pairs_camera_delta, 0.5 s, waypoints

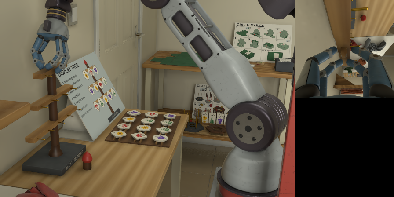R -311 -98 1232, -14 98 -10, 96 11 -26, 34, tips 19 -26 147, 18 24 147, -18 11 143, -18 -12 143. Base. Camera 614, 2 -95 -30

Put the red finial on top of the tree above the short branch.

position x=+0 y=+0 z=+0 grip=+8 thumb thumb_x=+0 thumb_y=-3 thumb_z=+0 index index_x=+0 index_y=+5 index_z=+0 middle middle_x=+0 middle_y=+17 middle_z=+3 ring ring_x=+0 ring_y=-17 ring_z=+3
